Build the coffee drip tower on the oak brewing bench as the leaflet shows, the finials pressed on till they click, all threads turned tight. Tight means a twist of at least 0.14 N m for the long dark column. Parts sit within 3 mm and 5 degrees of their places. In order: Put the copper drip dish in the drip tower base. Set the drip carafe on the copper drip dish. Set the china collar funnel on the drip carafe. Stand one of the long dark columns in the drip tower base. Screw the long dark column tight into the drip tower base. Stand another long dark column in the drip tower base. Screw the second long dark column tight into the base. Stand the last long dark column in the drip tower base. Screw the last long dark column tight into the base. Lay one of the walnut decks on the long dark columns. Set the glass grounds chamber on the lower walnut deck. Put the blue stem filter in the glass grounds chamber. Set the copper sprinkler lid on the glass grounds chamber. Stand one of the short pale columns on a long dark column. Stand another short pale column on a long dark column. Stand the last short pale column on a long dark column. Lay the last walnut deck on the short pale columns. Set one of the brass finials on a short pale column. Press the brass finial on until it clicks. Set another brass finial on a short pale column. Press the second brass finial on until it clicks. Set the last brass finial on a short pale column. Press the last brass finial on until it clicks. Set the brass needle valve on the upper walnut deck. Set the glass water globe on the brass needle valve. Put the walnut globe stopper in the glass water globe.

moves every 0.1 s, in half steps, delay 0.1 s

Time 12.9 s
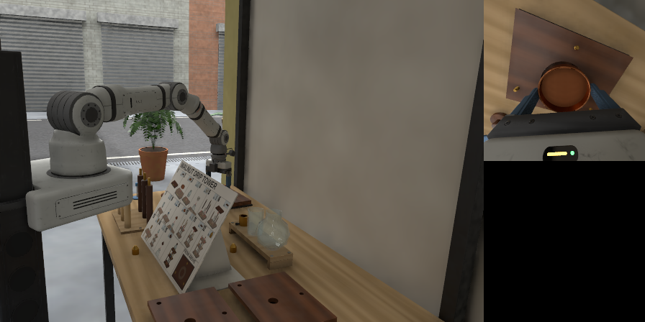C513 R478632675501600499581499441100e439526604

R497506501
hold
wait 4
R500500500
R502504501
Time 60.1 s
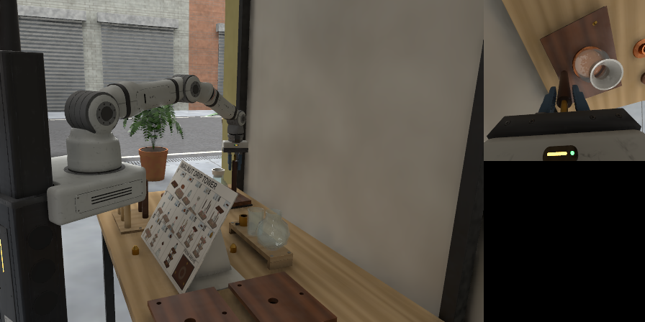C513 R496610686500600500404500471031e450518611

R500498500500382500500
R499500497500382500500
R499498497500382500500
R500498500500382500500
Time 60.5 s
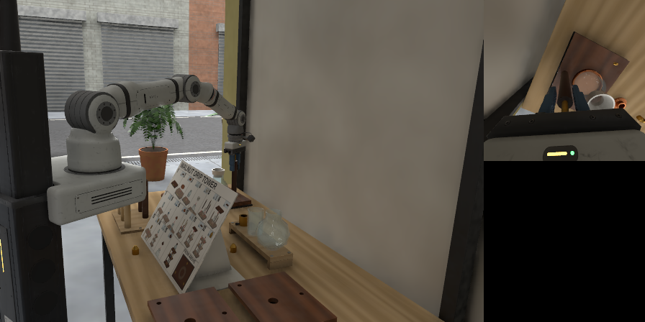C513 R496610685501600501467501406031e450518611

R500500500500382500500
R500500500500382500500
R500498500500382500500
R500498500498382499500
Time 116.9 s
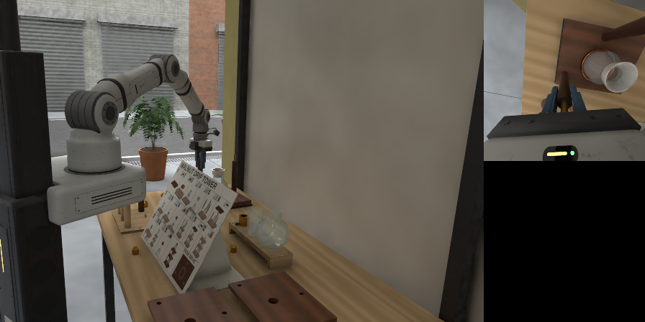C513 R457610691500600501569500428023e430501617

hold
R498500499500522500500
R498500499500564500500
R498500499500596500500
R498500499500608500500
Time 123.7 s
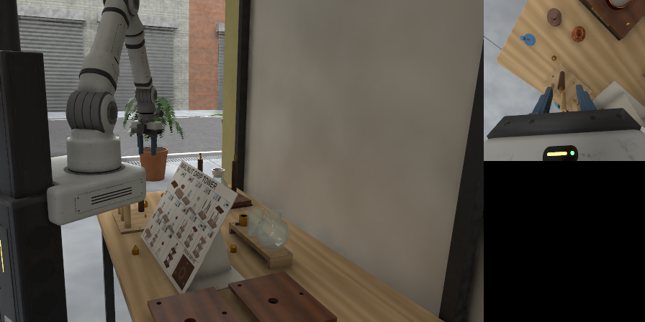C513 R407587633501600500598499479046e403450583

R477530472499470502500
R490516486499486502500
hold
hold
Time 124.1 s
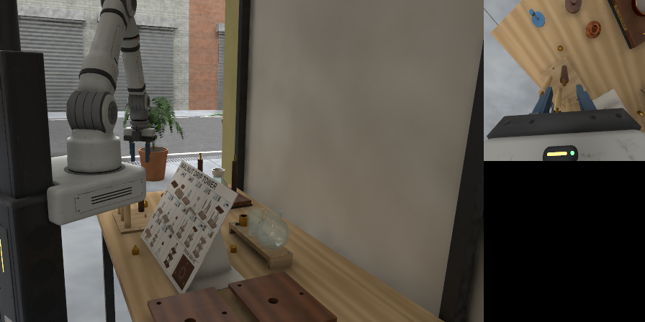C513 R404591629500600500600500493046e401451585

hold
hold
hold
hold
R501516498
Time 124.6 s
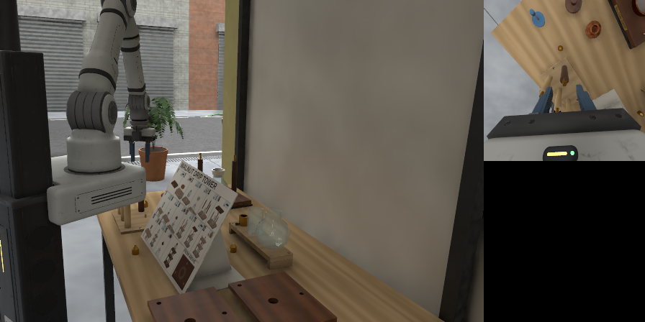C513 R404591629500600500600500493046e401450585

R501534498
R500556500
R500572500
R500582500
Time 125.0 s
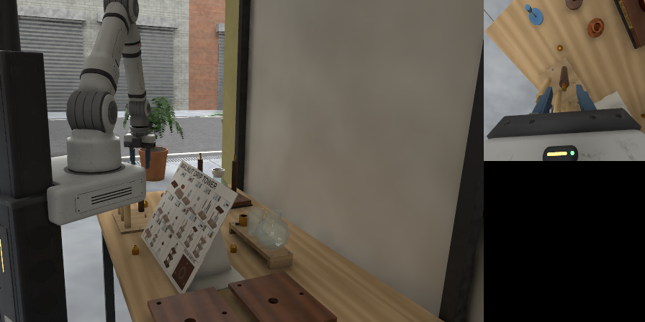C513 R404599629500600500600500493046e402454590

R500580500
R500564500
R501544498
R500522500
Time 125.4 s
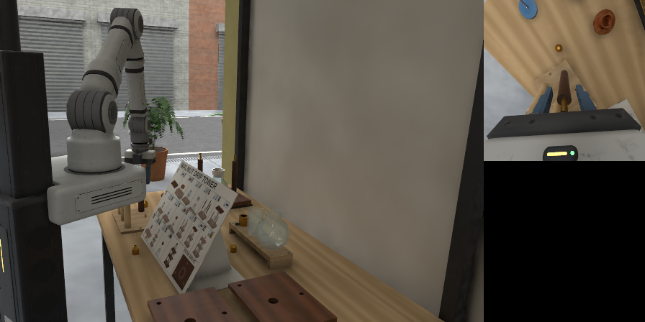C513 R404615629500600500600500493046e403467603

R500508500
hold
hold
R500498500500500500471
hold
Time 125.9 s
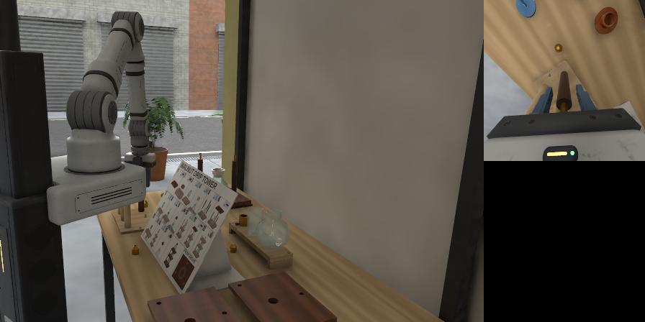C513 R404616629500600500600500493046e403468604

hold
hold
hold
hold
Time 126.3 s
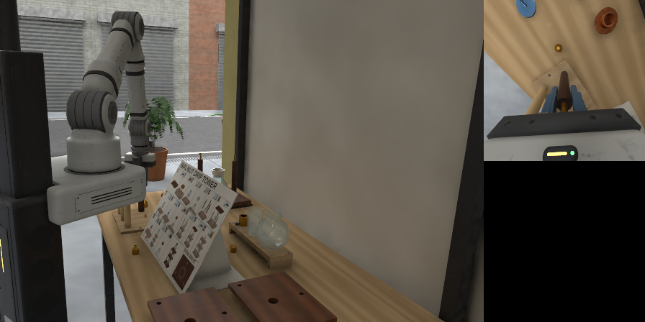C513 R404616629500600500600500493024e403468603

hold
hold
R500482500
R503460499500498500500
R518434504500486500500
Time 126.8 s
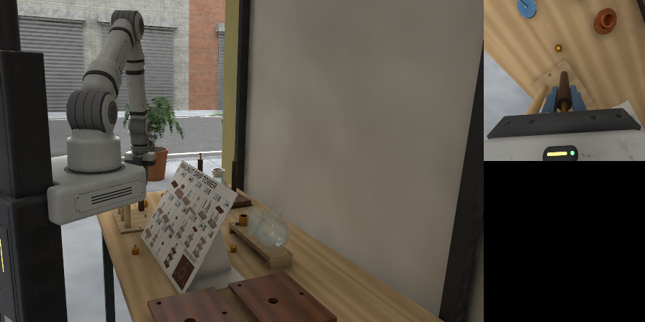C513 R404614629500600500600500493023e403467603

R540422508500472500500
R569434517500446500500
R592458522500424500500
R599478526500412500500
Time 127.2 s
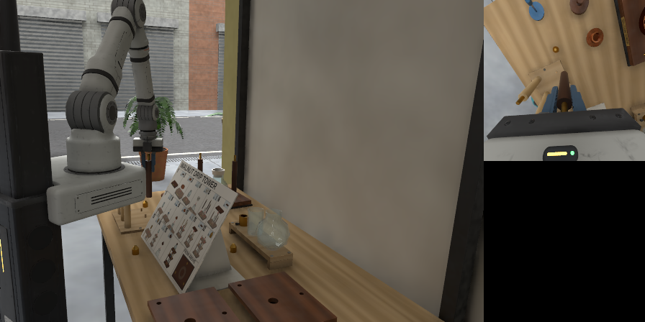C513 R417599632500600500596500528023e410457592

R596486524500406500500
R591490521501404498500
R588490522501404498500
R588490522501404498500
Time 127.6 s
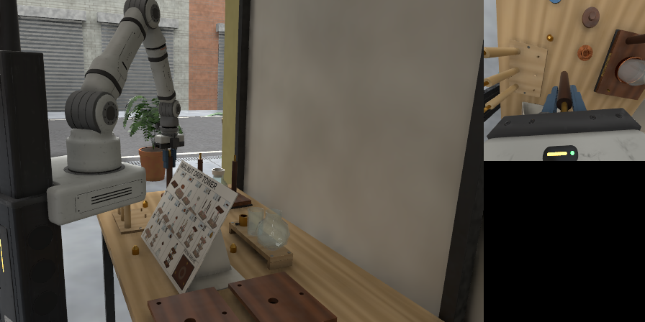C513 R436597637500600500558500581023e421459591

R588490522499404497500
R588490522499404497500
R588490522500404500500
R593490525500404500500
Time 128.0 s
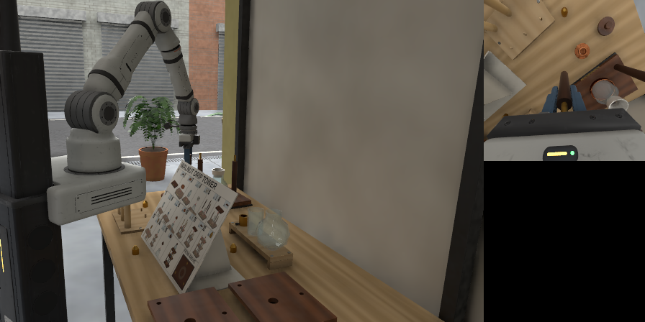C513 R454595641500600500494500600023e430462591

R596494524500408500500
R590512523500420500500
R578532518500436500500
R555536513501456498500
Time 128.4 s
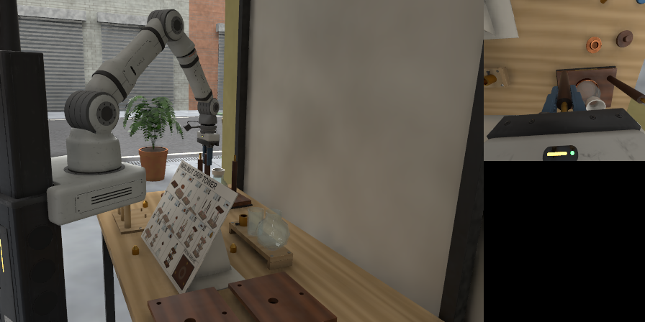C513 R471596645500600500445500583023e437467592

R534528509501474498500
R514514504501488498500
R504506500
hold
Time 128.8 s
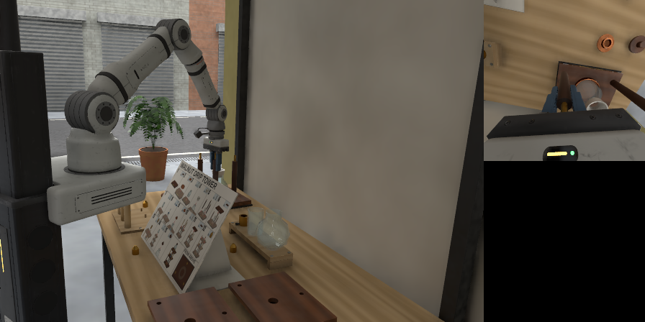C513 R477601647501600500431501573023e443474595

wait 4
R500500500
R502504501
R505508503
R505510503
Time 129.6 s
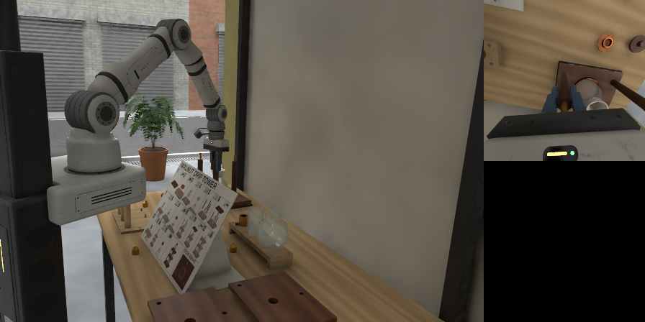C513 R478602647501600500432501573023e443474595

R504510505
R502508504
R502508504
R505508503
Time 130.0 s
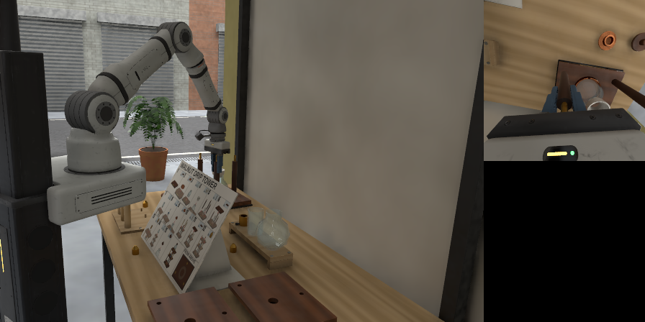C513 R478604648501600500432501573023e444476596

R505508503
R505508503
R503510502
R503510502
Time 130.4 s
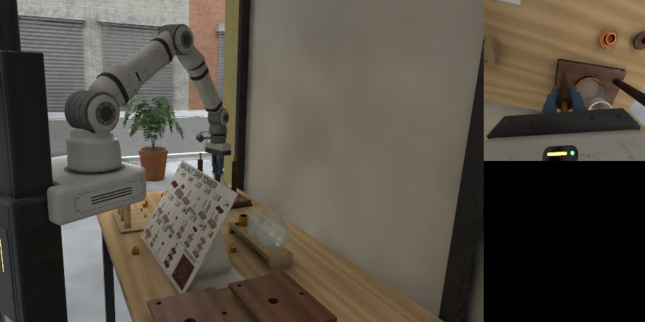C513 R479605649501600500432501573023e444478597

R502510501
R500508500
R500510500
R500510500
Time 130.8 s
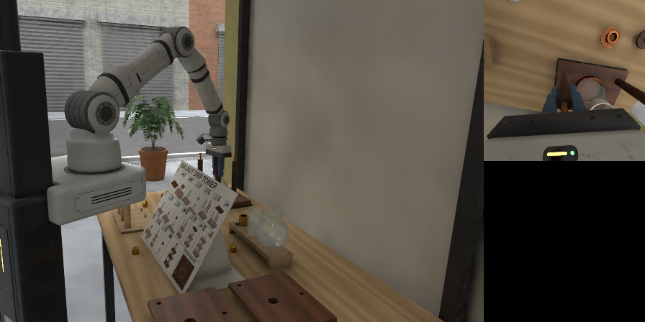C513 R480608649501600500432501573023e445480598

R500510500
R500510500
R500508500
R500498500
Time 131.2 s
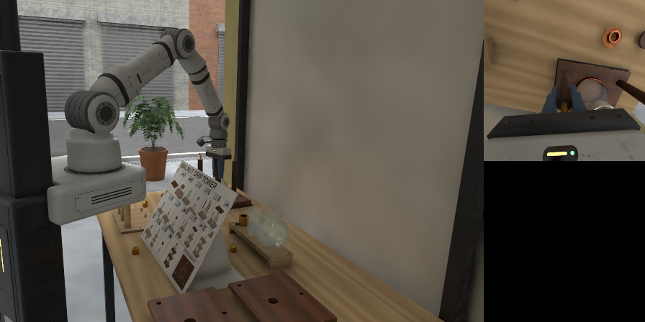C513 R480610649501600500432500573024e446481599

hold
hold
hold
hold
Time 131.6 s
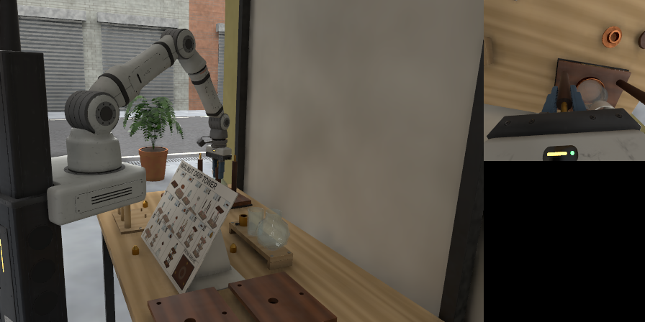C513 R480610649501600500432500573023e446481598

hold
R499500502
R498500503500508500500
R498500503500546500500
R498500503500588500500
R498500503500614500500
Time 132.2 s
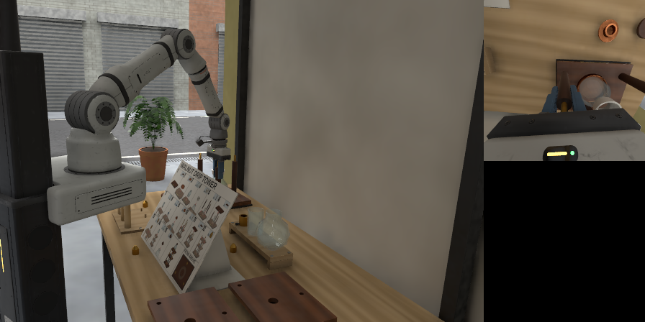C513 R480610649501600500456500590023e446481598

R498500503500618500500
R498500503501620498500
R499500502501620498500
R499500502500620500500
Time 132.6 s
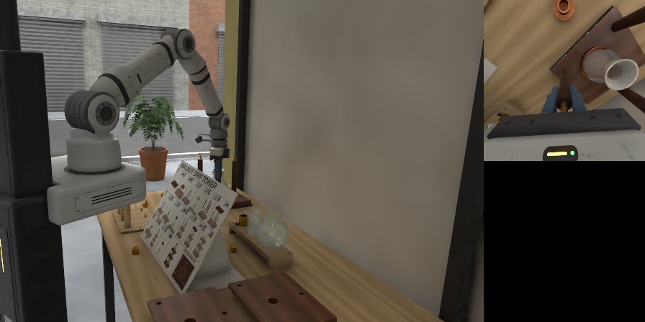C513 R480610649501600500528500596023e446481598

R499500502500618500500
R497500501500618500500
R497500501501618498500
R497498501501620498500
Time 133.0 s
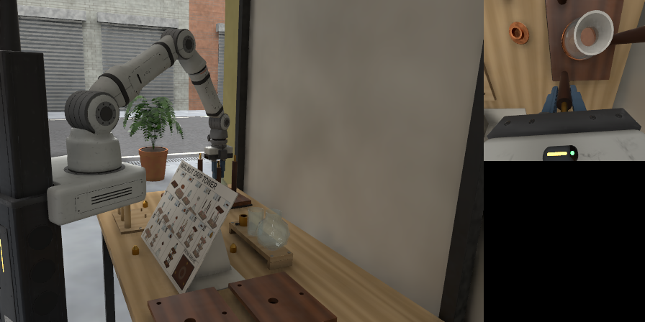C513 R480610649501600500590499544023e446481599

R497498501500620500500
R497498501500620500500
R497498501501618498500
R497498501501618498500
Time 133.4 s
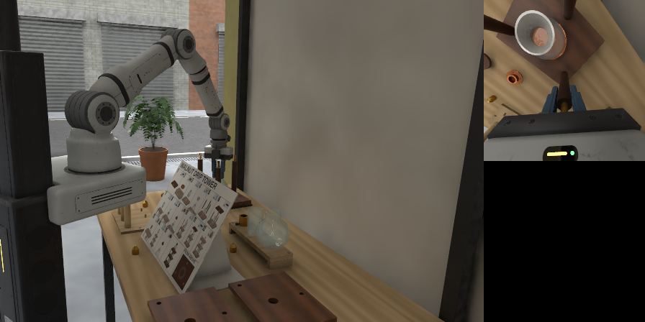C513 R480610649501600500589500454023e446481598

R496498502501620498500
R496498502501620498500
R496498502501620498500
R496498502501618498500
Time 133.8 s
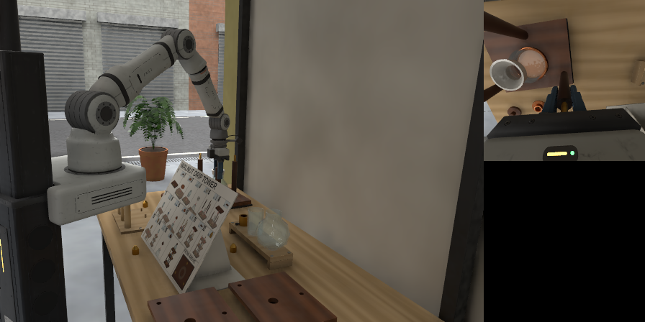C513 R480610649501600500535500406023e446481599

R496498502500618500500
R496498502500620500500
R496498502500620500500
R496498502500620500500
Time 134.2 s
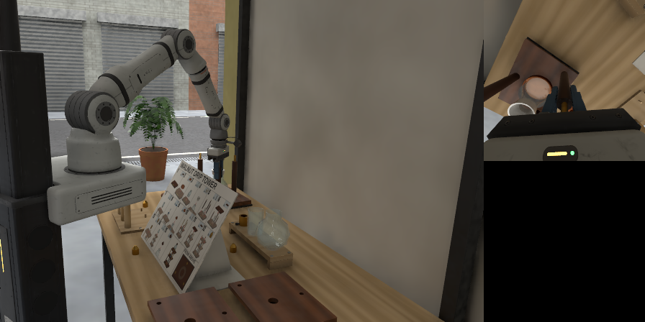C513 R480610649501600500454500411023e446481598

R496498502501618498500
R496498502501618498500
R496498502501620498500
R498498503501620498500
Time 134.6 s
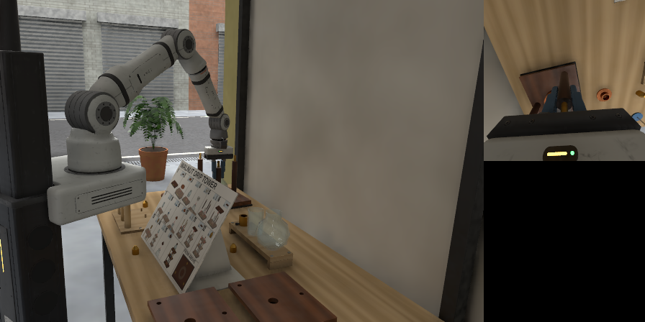C513 R480610649501600500401501485023e446481599

R498498503500612500510
R498498503500572500508
R498498503501530498500
hold
